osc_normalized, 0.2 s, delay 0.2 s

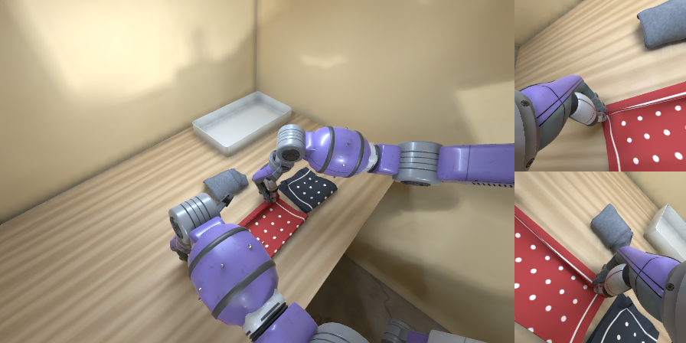R 609 -84 29, -34 0 -94, 94 1 -34, 0, tips 14 40 125, 23 50 126, 4 50 126, -13 47 121. L 642 163 30, -34 -5 -94, -93 -13 35, 0, tips 15 -41 124, 23 -50 125, 4 -47 126, -13 -47 121. Base. Camera 398 293 596, 40 -56 -72, -81 -59 2

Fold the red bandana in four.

[0.000, 0.000, 0.000, 0.000, 0.000, 0.000, 0.67, -0.004, -0.110, 0.015, 0.002, 0.100, 0.011, -0.001, 0.081, 0.002, 0.000, 0.067, 0.000, 0.000, 0.000, 0.000, 0.000, 0.000, 0.000, 0.67, -0.007, 0.108, 0.017, 0.001, -0.110, 0.016, -0.001, -0.076, 0.009, -0.003, -0.074, 0.000, 0.000, 0.000, 0.000]
